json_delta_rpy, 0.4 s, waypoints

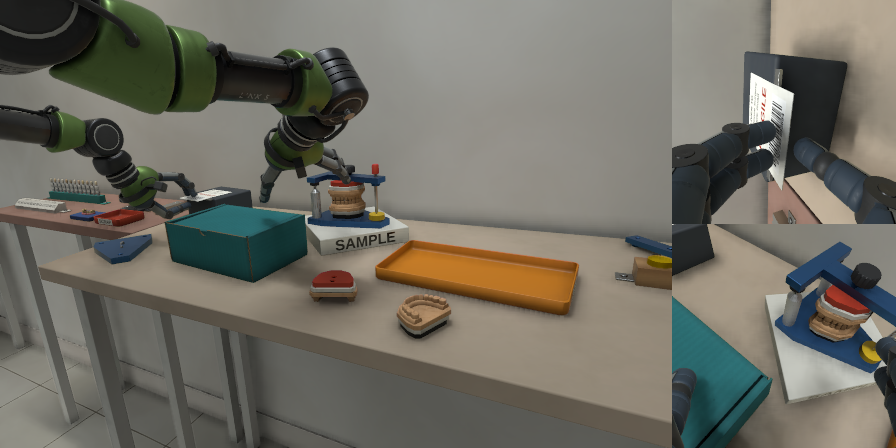R 655 -168 140, 66 39 -64, 64 -74 20, 126, tips 0 -75 146, 12 74 147, -12 74 146. L 685 207 77, 90 -7 -43, -42 3 -91, 13, tips 0 16 145, 12 -14 146, -12 -15 146. Base. Camera 62 -630 287, 80 54 -29, 54 -84 -6

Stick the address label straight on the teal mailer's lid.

{"right": {"rotation": {"roll": 0.0, "pitch": 0.0, "yaw": -0.1}, "thumb": {"thumb_x": 0.0, "thumb_y": -0.6, "thumb_z": -0.6}, "index": {"index_x": 0.0, "index_y": -0.7, "index_z": 0.0}, "middle": {"middle_x": 0.0, "middle_y": -0.1, "middle_z": 0.1}}, "left": {"position": {"x": 4.2, "y": -0.2, "z": 0.1}, "rotation": {"roll": 0.0, "pitch": 0.1, "yaw": 0.0}, "grip": 0.09, "thumb": {"thumb_x": 0.0, "thumb_y": -2.2, "thumb_z": 0.1}, "index": {"index_x": 0.0, "index_y": 2.2, "index_z": 0.1}, "middle": {"middle_x": 0.0, "middle_y": 1.7, "middle_z": 0.2}}, "base": {"forward": -0.1, "left": 0.1, "turn_left": 0.0}}
